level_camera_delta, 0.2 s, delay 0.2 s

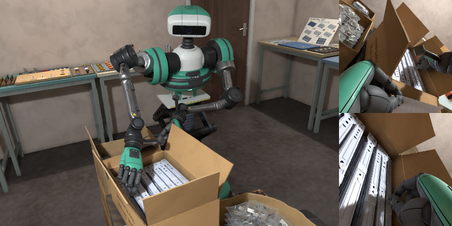R -164 595 745, -31 89 -34, 28 -26 -93, 0, tips 20 63 113, 21 72 126, 6 44 74, -10 41 66, -22 39 60. L -71 560 1016, -80 21 -56, -59 -11 80, 0, tips 15 -43 124, 17 -52 126, 7 -45 63, -10 -43 56, -22 -42 51. Base. Camera 1483, -2 40 92, 100 5 0

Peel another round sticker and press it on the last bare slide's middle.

R500507500496500499500t500500499i500499499m500500500l500500499 L500500500500500500500t503476489i505527486r500501501l501500501 B500500500
